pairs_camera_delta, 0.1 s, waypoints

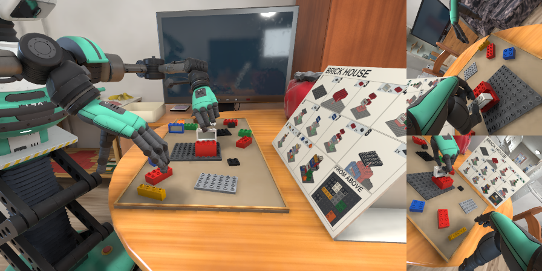R -138 58 398, 2 94 35, 99 -8 15, 96, tips 15 -12 123, 21 106 124, 4 107 126, -13 107 122, -28 104 102. L 11 -14 648, 27 90 33, 3 -35 94, 4, tips 18 -32 108, 18 -58 108, 7 -45 62, -10 -42 56, -22 -41 51. Base. Camera 287, -3 -94 -34

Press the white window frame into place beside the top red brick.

R: position x=+0 y=+0 z=+0 thumb thumb_x=+0 thumb_y=+0 thumb_z=+0 middle middle_x=+0 middle_y=+0 middle_z=+0 | L: position x=+0 y=+1 z=+1 rotation rx=-0.2 ry=-0.7 rz=-0.3 grip=-4 thumb thumb_x=+1 thumb_y=-15 thumb_z=-9 index index_x=+3 index_y=+14 index_z=-9 middle middle_x=+0 middle_y=+0 middle_z=+0 ring ring_x=+0 ring_y=+0 ring_z=+0 little little_x=+1 little_y=+1 little_z=+1 | base forward=+0 left=+0 turn_left=+0.0
